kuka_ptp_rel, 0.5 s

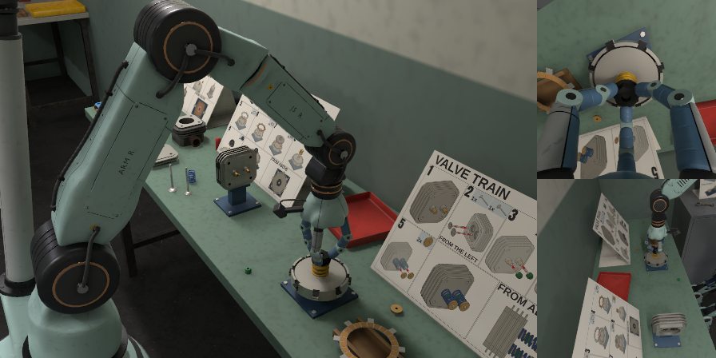R joints 5 16 110 1 44 -43, 431 -36 104, 0 0 -100, 79 61 0, 27, tips 0 -21 146, 18 10 146, -19 10 146. Torso joints 251. Base. Camera -111 -691 769, 46 73 -50, 85 -53 1

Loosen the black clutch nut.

PTP_REL {A1 0.09, A2 -0.01, A3 -0.03, A4 0.24, A5 0.10, A6 -60.26}
GRIP(11.7)
